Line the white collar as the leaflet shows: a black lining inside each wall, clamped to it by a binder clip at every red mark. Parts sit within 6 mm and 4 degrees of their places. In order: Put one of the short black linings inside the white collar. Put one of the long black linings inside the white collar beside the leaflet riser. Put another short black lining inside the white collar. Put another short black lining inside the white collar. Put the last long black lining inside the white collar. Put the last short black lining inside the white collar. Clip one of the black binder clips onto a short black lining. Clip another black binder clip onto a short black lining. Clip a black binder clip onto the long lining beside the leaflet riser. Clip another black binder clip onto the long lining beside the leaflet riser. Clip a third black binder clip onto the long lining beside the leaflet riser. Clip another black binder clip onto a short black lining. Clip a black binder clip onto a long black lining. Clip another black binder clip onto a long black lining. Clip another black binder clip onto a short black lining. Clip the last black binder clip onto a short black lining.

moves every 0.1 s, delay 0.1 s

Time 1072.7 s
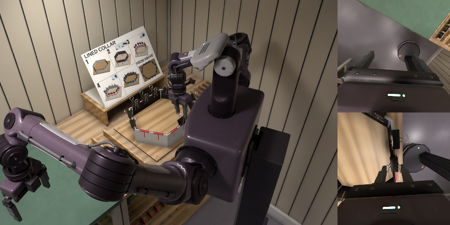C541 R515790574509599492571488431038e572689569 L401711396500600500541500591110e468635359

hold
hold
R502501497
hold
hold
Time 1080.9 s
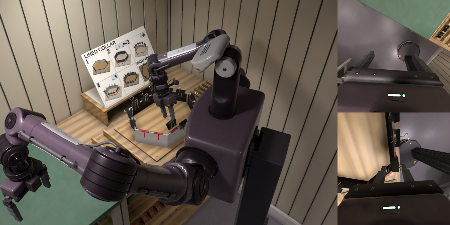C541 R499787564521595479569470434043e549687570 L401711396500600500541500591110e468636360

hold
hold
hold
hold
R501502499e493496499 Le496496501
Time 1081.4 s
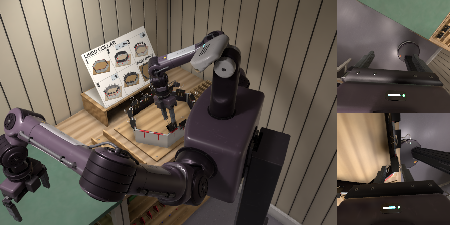C541 R500790564521595479568470433043e549688570 L401712395500600500541500591110e468636360

R501504498501500501500
R502503497
R505501496
R507498494503500503500
R510498492506500506500
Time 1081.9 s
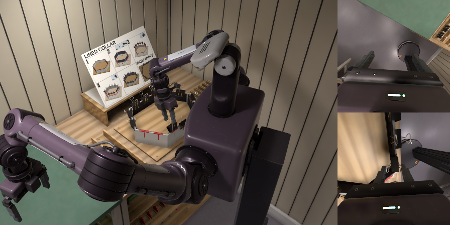C541 R500791564520596480569472433042e550687571 L401712395500600500541500591110e468634359

R512498490509500509500
R512498489509500510500
R509498492505500506500
R505500495
hold
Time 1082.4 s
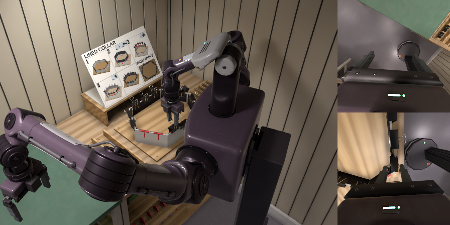C541 R503790561504600496571495430034e567687570 L401711395500600500541500591110e468634359

hold
hold
hold
R508504493505500506500
R511508490512500513500
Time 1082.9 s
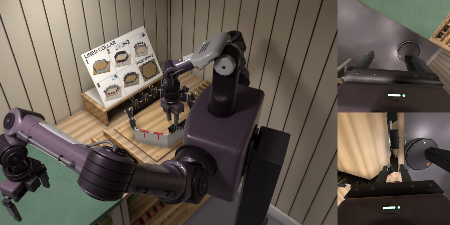C541 R503790561504600496571494430035e566687570 L401712396500600500541500591110e468634359

R511512490514500515500
R508514492513500514500
R508511493509500509500
R509505493503500504525
hold
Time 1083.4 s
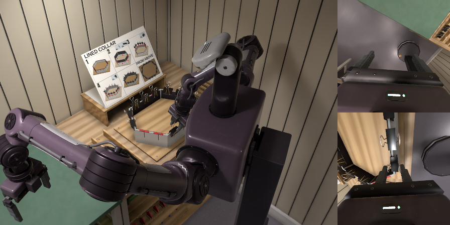C541 R506795558478595522568531433035e583690566 L401711395500600500541500591110e468634359

R507503494498500498500
hold
hold
hold
hold
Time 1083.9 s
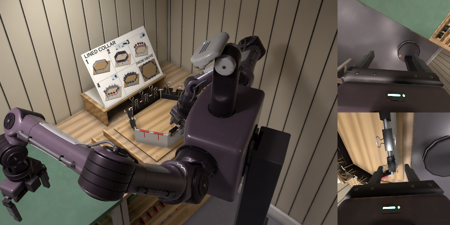C541 R507796556477595522568531433062e585690565 L401712396500600500541500591110e468634359

R501499500
R500496501
R502484498
R507473496
R515470503498500498500
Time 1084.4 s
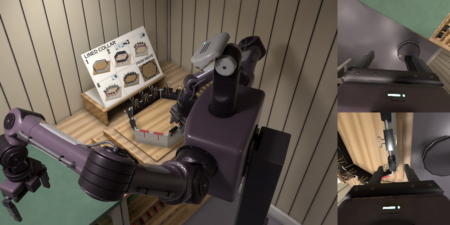C541 R507793556478595521568530433061e586690564 L401712396500600500541500591110e468634360

R521473513496500495500
R526485526494500493500
R530496538492500491500
R531502543491500490500
R530504542491500490500
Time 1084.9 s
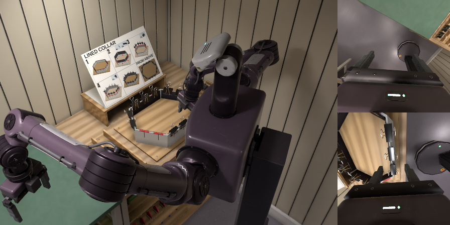C541 R519782567487598512570518431061e598690557 L401712395500600500541500591110e468635360

R525510533493500492500
R518517523495500495500
R511523510
R505524501500500499500
R506516495
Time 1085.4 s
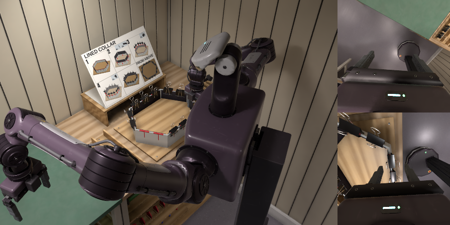C541 R531790583499600500572500430061e595689560 L401711396500600500541500591110e468634360

R507505493
R505500494
R502499497
R499498500
R497498502
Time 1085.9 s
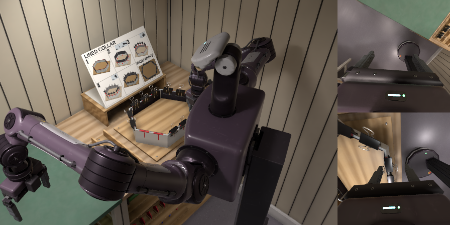C541 R533795581500600500572500430061e595689560 L401711396500600500541500591110e468634360

R497498502
hold
hold
hold
R500485499
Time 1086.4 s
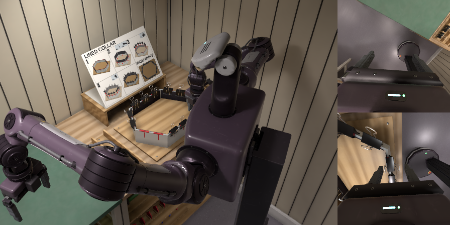C541 R532794582500600500572500430061e593689561 L401712396500600500541500591110e468634360

R499471498
R492468493501496501500e505502496
R482472486501491501500e496503502
R467485476501485502500e482500511
R455498469502479503500
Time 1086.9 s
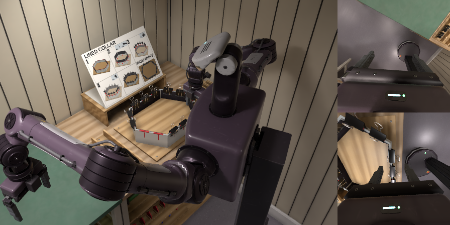C541 R528782579499600501576502435061e595690559 L401711395500600500541500591110e468634360

R450504465502477503500
R449505465502477503500
R450506464501477504500
R451506463501477505500
R451505464501477505500e449498509
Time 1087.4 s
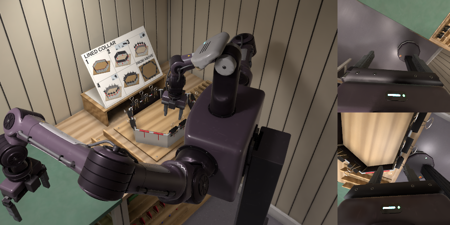C541 R500784562492600502596508473061e574689568 L400712396500600500541500591110e468634360

R451505464500477504500e446498505
R450505465500477504500e446499501
R451507464499477505500
R451506464499477505500
R451506463499477504500
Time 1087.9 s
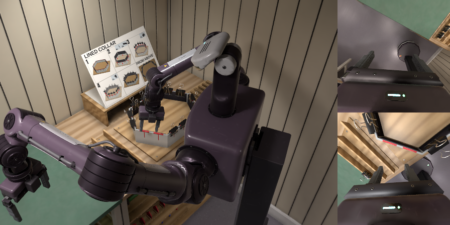C541 R472787542484599497597516517061e546689570 L401712395500600500541500591110e468634359

R451505463498477504500
R452505464498478504500e451505480
R453505465498478504500e452504476
R455504467498479504500e458503474
R466503474498484503500
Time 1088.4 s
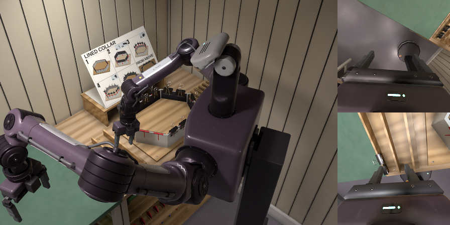C541 R444791522481597486579524556061e518692561 L401712395500600500541500591110e468635359

R478502482498489502500
R491501492499495502500
R499499499
hold
R502499501500500500500
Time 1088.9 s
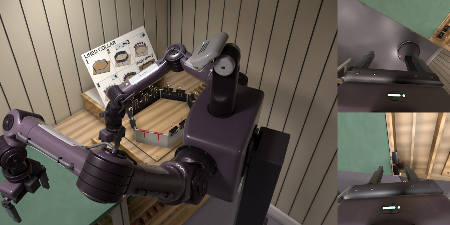C541 R432792514481596480567527569061e508693554 L401712395500600500541500591110e468634359

hold
R500502500
R499511498
R498520496
R497525496
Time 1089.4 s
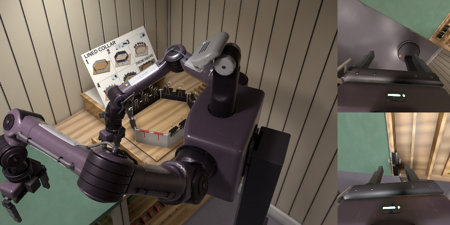C541 R432794513481596480567527569061e507694553 L401712395500600500541500591110e468634359

R496527495
R497524496
R498519497500500501462
R499510498
hold
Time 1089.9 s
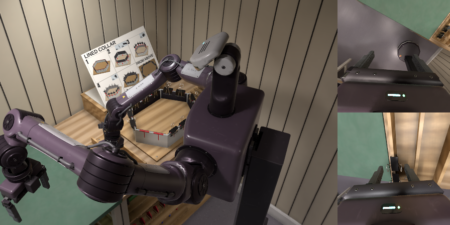C541 R429808511481596480567527569061e503702547 L400712395500600500541500591110e468634359

hold
hold
hold
hold
hold
R501496500
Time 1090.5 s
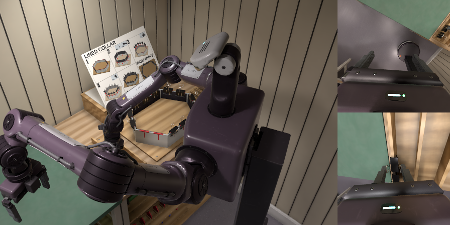C541 R429809511481596480567528569042e503703547 L401712395500600500541500591110e468634359

R501483500
R502468500
R503456501e504475509
R504451503500503499500
R513457513502516496500
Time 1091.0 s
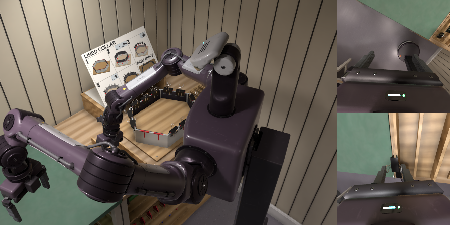C541 R429794511480596481567528568043e505696551 L401712395500600500541500591110e468634359

R524468523504530494500
R532482529504538492500
R535494532503542491500e515498511
R536501533502543490500e513501509
R536502532501543490500e512503508
